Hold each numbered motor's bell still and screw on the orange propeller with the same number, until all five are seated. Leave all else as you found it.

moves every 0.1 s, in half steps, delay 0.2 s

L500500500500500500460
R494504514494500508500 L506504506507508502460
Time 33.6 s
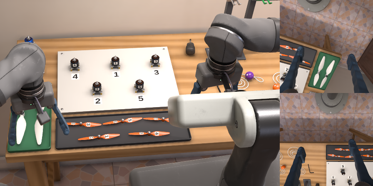C545 R555717445500600500404500471124e638657447 L445737440500600500404500471124e400683371

R487512535481500521500 L514512514516518504460
R478520561471502536500 L525520523524530505500
R474526579464504546500 L532524530530540505460
R469528592460512556500 L538528536534546503460
R466528600455518563500 L539528537535550502460
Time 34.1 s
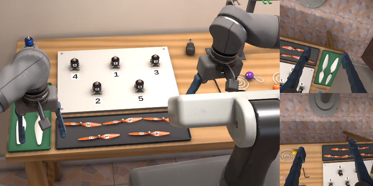C545 R552719451487599489405485472124e642662446 L448739443499600509402500482084e400685370

R465530604451528567500 L543530539538552499460
R463528608448538570500 L545530537538556496460
R463528611447550571500 L546530539538558493462
R463526614445562573500 L548530537535560491500
R465528616443572570500 L548530537533562488500
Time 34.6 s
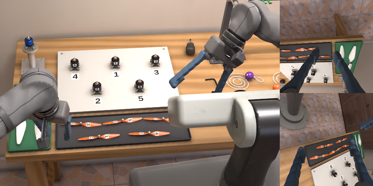C545 R545724471443575465420440500124e647683444 L456746450506594532402500518035e400694366

R466528620443580567500 L548530537530562485500
R469528623440590561500 L548532537527562485500
R470528624440596556500 L549532536526562483500
R472530626443602547500 L548532535520562483500
R474532626444604540500 L546530533517560483500
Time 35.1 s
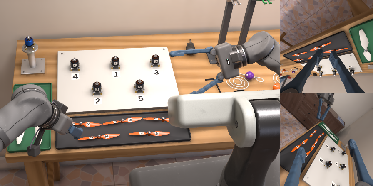C545 R537731498403523492477426564124e647713434 L468753458534584543422500562020e401703360

R477530617449600530500 L543528530513556485500
R482524602456588523500 L539524526510548487500
R482518587462578518500 L534522523507542490500
R483514580467572512500e488408565 L532522522506538492500
R486516580469570508500e468384584 L532522522504536493500
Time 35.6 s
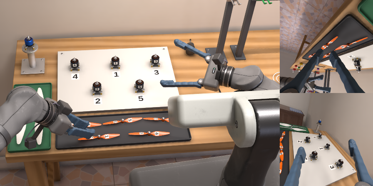C545 R532737521413511549539454580124e646722429 L476758464557576532451501587020e406711367

R492526583467572501500e440388587 L532524522503536494500
R495534586466572497500e416408580 L532522522501536496500
R496532576468566493500e404434565 L528520520503534497500
R495522549476546493500 L521514513501524499500
hold
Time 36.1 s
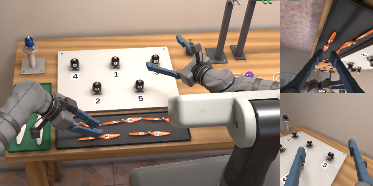C545 R530741536441520578573471562124e639707442 L482763468566572519473500596020e412715376

hold
hold
hold
R497498500 L500502500
L499514499500498500500
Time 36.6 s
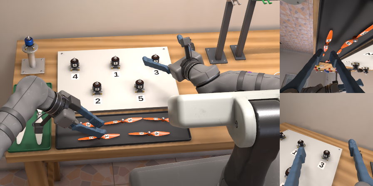C545 R529743541454528584581474553124e630702447 L484764470568572513480500598020e416717381

L500528497500496500500
L500534497
L501532499500496500500
L500522500
hold
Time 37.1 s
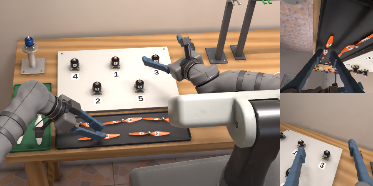C545 R529743541454529584581474553124e629702447 L484769469568572515479500598020e416719380

hold
hold
L500502500
L500504500
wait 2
L500504500500500500490
L500504500500500500490
L500504500500500500490
L500504500500500500492
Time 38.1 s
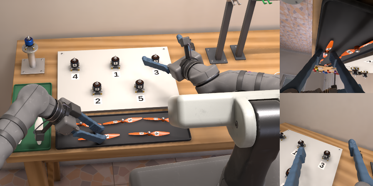C545 R529743541454528584581474553124e629702447 L484770469568572515478500598017e416719379

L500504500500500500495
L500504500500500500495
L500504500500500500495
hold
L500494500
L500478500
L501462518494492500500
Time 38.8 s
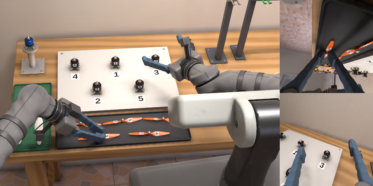C545 R529743541454528584581474553124e629702447 L484770469568572515478500598010e416720379

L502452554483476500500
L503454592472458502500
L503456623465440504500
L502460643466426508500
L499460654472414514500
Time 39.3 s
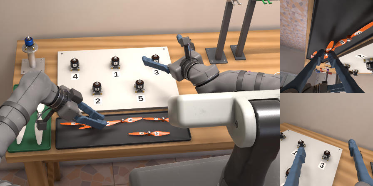C545 R529743541454529584581474553124e629702447 L484763479565574517464510593011e418716385

L498462661481406518500
L497462665493398521500
L495462667507394521500
L494462665521394521500
L491464657532400522500
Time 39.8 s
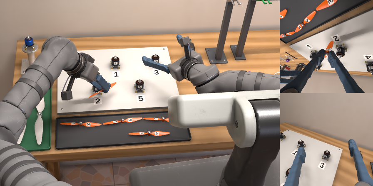C545 R529743541454529584581474553124e629702447 L484756510540584537416517551010e430705405

L493466644542410520500
L494472612541432516500
L498480566530460510500
hold
hold
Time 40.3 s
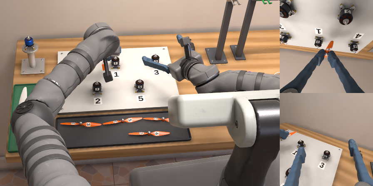C545 R529743541454529584581474553124e629702447 L483749540495574567400501491010e451699420

hold
L501500501
hold
hold
L521510521
L539522543
